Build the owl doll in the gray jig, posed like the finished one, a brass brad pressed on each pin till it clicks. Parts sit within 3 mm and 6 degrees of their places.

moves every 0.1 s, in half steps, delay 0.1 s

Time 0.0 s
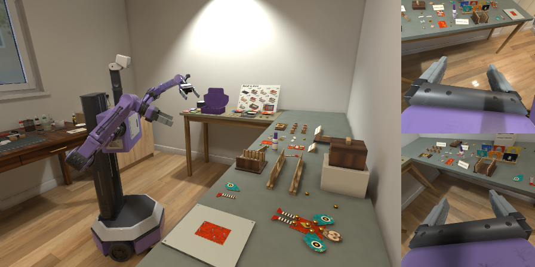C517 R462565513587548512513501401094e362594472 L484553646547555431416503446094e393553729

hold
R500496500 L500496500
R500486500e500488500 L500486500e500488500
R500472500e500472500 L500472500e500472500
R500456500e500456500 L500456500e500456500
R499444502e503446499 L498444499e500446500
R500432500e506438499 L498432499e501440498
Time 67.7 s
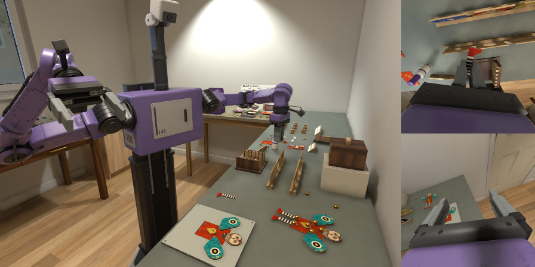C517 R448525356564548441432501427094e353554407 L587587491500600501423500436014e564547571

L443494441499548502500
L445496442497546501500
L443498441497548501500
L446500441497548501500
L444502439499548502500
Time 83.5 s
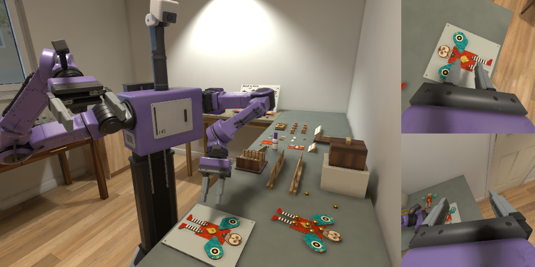C517 R448525356564548441432501427094e353554407 L506597391484581444404500528035e566537484

L629478548517454497500
L630482549517454497500
L629486551517452499500
L629490551519452500500
L626494552518452502500
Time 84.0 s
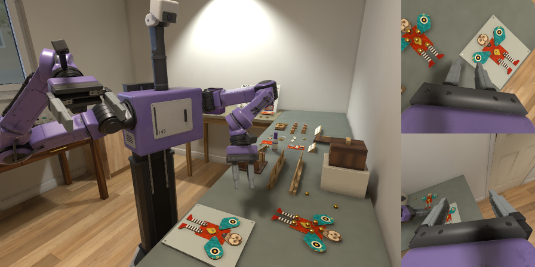C517 R448525356564548441432501427094e353554407 L533593401502587452400500494035e573530498

L627496550518454502500
L628500553517454504500
L627502550517454504500e513500546
L625508553516452505500e511506541
L625512551516452505500
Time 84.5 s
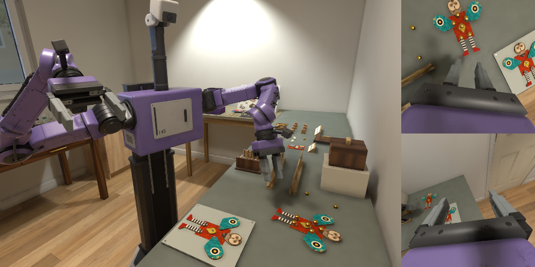C517 R448525356564548441432501427094e353554407 L560592412514593465408499462035e576528509

L624518552514454507500
L622524551514454507500
L619538552513454509500
L614550548513456509500
L592560539509466508500
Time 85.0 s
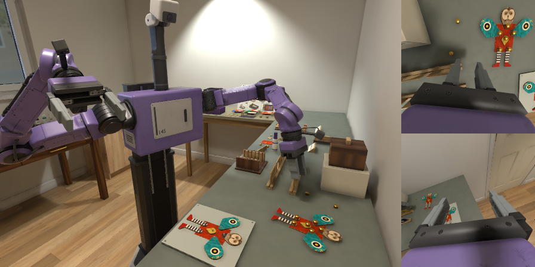C517 R448525356564548441432501427094e353554407 L585597423517597481426500433035e578530516

L563560527506476506500
L533550515503486502500
L514538507
L505522503
hold
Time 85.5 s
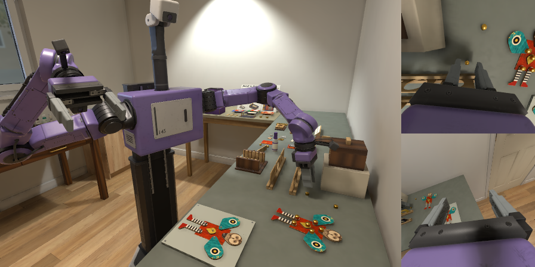C517 R448525356564548441432501427094e353554407 L596608428516598487437500423035e579534516

hold
hold
L501510498
L501520498
L501532498
L503536499
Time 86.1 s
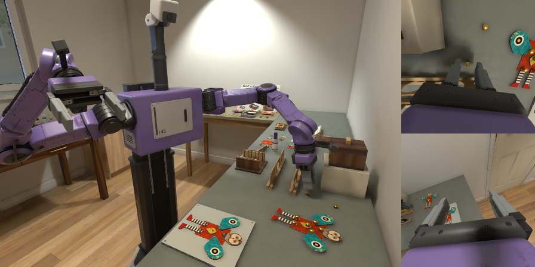C517 R448525356564548441432501427094e353554407 L597610428517598487436501423035e579535516

L502534501
L500528500
L500520500
L500512500
L500506500
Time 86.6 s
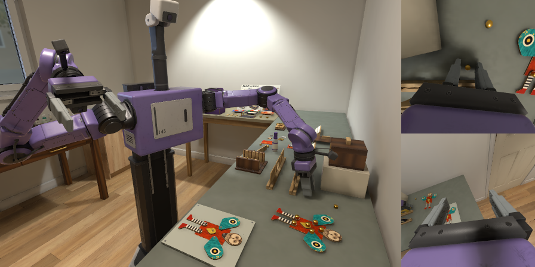C517 R448525356564548441432501427094e353554407 L597617428516598487437501423035e579538514

hold
hold
hold
L500500500499500502465
hold
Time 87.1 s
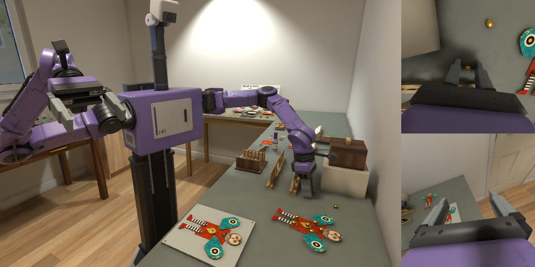C517 R448525356564548441432501427094e353554407 L597618428517598487436501423029e579539514

hold
hold
L500494500
L500486500
L500468500
L497448498
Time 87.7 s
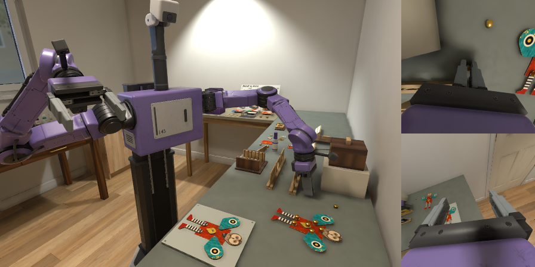C517 R448525356564548441432501427094e353554407 L597617427516598487437500423012e579538515

L486424493500506500500
L464406481501512498500
L439402469501520498500
L414412456500528500500
L395432448502532501500
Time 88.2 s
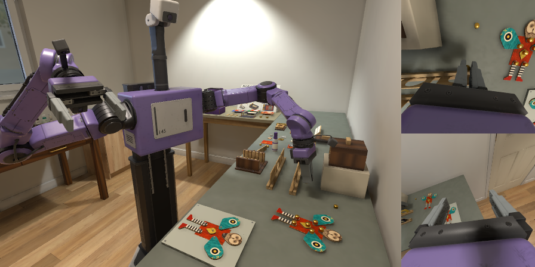C517 R448525356564548441432501427094e353554407 L592602425516598486432500426012e578531515

L385454442502536501500
L379472437500540500500
L376486438500540500500e480496436
L374496437500542500500
L374504437500540500500
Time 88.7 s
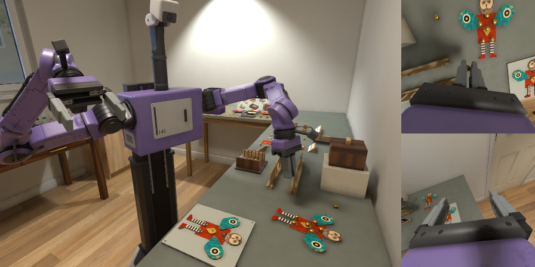C517 R448525356564548441432501427094e353554407 L569591413512598483415501447012e574526505

L376510438499540502500
L376516438499540502500
L376522438499540502500
L376528438498540499500
L377534439498540499500
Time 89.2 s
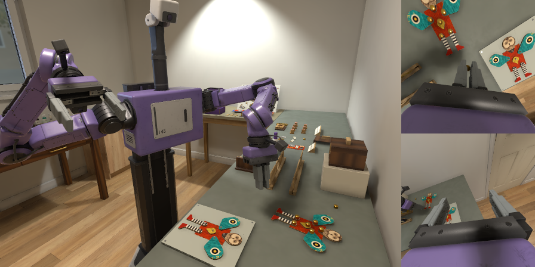C517 R448525356564548441432501427094e353554407 L542594399506598481404501474012e567527488

L379538440497540501500
L382542442499538502500
L385548442499538502500
L397552449500534500500
L416552457498528499500
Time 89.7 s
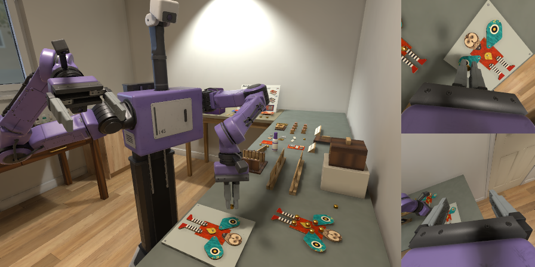C517 R448525356564548441432501427094e353554407 L517602387500598480400501502012e554533472

L442546472497518501500
L468538484497510501500
L486526493
L497514498500502500500
hold
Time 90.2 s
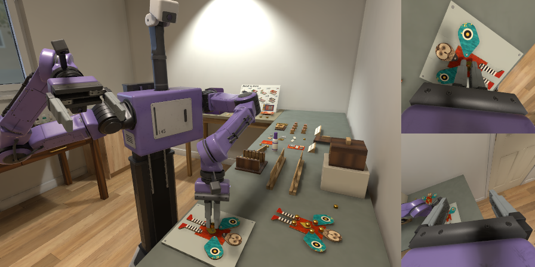C517 R448525356564548441432501427094e353554407 L504611380497598479401501516012e545539464

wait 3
L500500500
L501502498
L501506498
L500508500
L499508502
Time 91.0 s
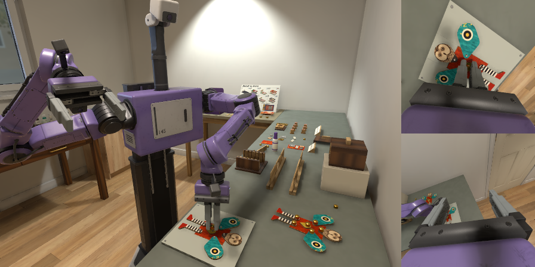C517 R448525356564548441432501427094e353554407 L505612380497598479401501516012e544540464

L499508502
L500508500
hold
L500504500
L500504500
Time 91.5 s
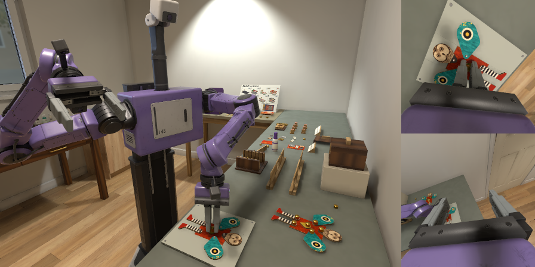C517 R448525356564548441432501427094e353554407 L504614380497598479401501516012e544541464

hold
hold
hold
L500500500500500500510
L500500500500500500507
hold
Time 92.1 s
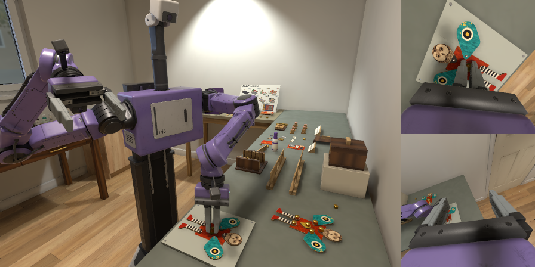C517 R448525356564548441432501427094e353554407 L504614380497598479401501516021e544541464

hold
L502496501
L502488501
L502482501
L500480500
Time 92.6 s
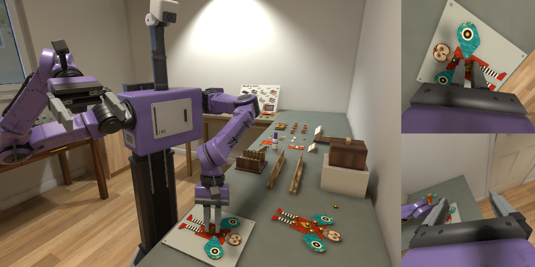C517 R448525356564548441432501427094e353554407 L505613380497598479401501516019e544541464

L498484496
L497492491
L496498488
hold
hold
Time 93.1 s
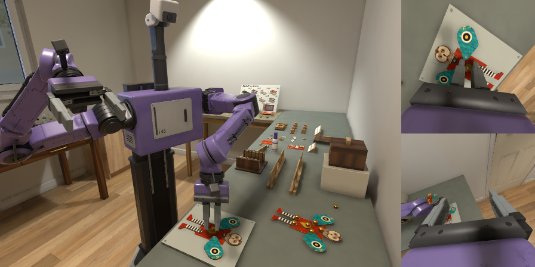C517 R448525356564548441432501427094e353554407 L504611379497598479401501516019e543540463

hold
L500500500500500500481
hold
hold
hold
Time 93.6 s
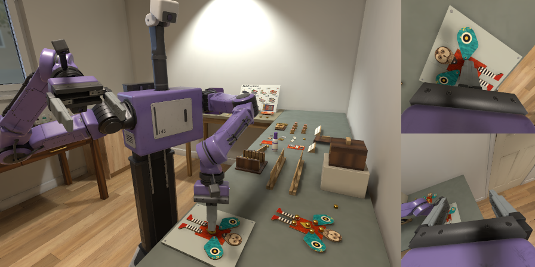C517 R448525356564548441432501427094e353554407 L504611378497598479401501516000e543540463

L500502500
L502506501
L500514500
L500520500
L500524500
L500526500
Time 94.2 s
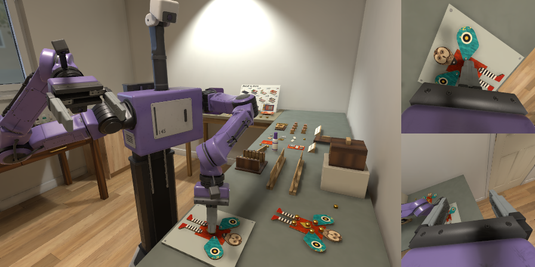C517 R448525356564548441432501427094e353554407 L504613378497598479401501516000e542541463

L500530500
L501530498
hold
hold
L500524500
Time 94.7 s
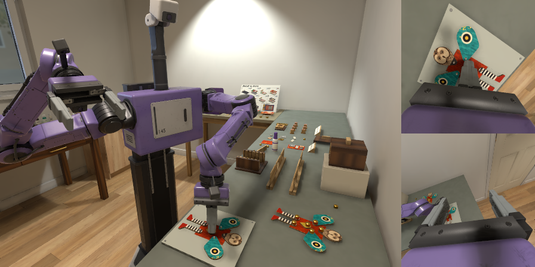C517 R448525357564548441432501427094e353554407 L504613378498598479401501516000e542541463

L500510500
L500502500
hold
hold
hold
hold
